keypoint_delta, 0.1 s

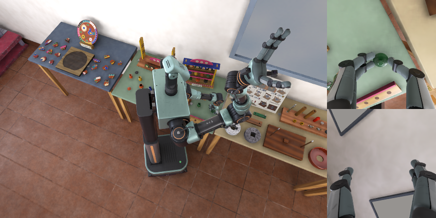R 313 466 377, 26 -93 -28, 4 -28 96, 126, tips 0 -75 146, 12 74 147, -12 74 147. L 409 1757 836, 0 100 0, 47 0 -88, 28, tips 0 23 146, 12 -22 147, -12 -23 147. Base. Camera 2553, -2 90 44, 100 3 0

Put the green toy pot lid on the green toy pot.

R499500500 L499479504492500513506500486t500492497i500506499m500506498 B500500500
